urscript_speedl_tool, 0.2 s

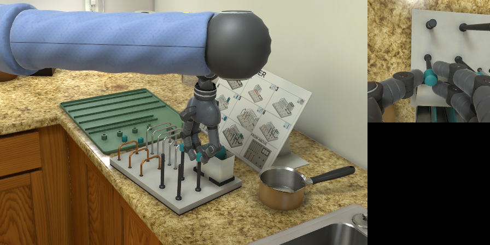R 76 693 1263, -1 100 3, -65 -3 76, 11, tips 0 -18 177, 15 14 178, -15 16 179. Base. Camera 839, 2 43 90, 100 -4 0

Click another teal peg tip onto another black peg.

speedl(in_tool([-0.001, -0.002, 0.004, 0.00, 0.00, 0.00]), a=5)
rq_move(224)
set_thumb([0.000, -0.016, 0.000])
set_index([0.000, 0.011, 0.000])
set_middle([0.000, 0.011, 0.000])
set_base([0.000, 0.000, 0.00])
